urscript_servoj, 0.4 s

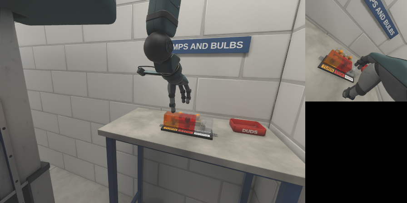R joints -55 62 129 -58 -4, 302 367 1036, 14 13 -98, 51 84 19, 77, tips 15 1 124, 24 93 125, 6 93 125. Torso joints 965. Base. Camera 269 -141 1164, -13 96 -23, 99 14 3
servoj([-0.9615, 1.0775, 2.2454, -1.0188, -0.0726])
rq_move(49)
set_thumb([0.015, 0.001, 0.124])
set_index([0.024, 0.093, 0.125])
set_middle([0.006, 0.093, 0.125])
set_torso([0.965])
set_base([0.000, 0.000, 0.0000])

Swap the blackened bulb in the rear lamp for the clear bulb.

servoj([-0.9637, 1.0772, 2.2471, -1.0210, -0.0718])
rq_move(48)
set_thumb([0.015, 0.000, 0.124])
set_base([0.088, 0.007, 0.1611])
